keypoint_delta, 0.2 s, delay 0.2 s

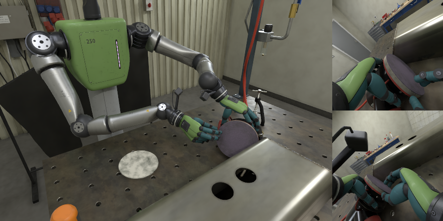R 180 440 642, 94 34 10, 12 -4 -99, 24, tips 15 27 124, 24 66 125, 6 66 125, -10 40 66, -22 39 59. L 272 446 664, 17 98 -12, -85 21 48, 96, tips 17 17 121, 22 -104 125, 4 -112 123, -12 -109 120, -27 -95 107. Camera 544, -1 47 88, 100 2 0

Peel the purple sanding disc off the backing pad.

R504503497500500495499500504t500500501i500500500m500499500r500500500l500500500 L499512501507500498500499504t500471504i499524504m500523503r500505501l500498499
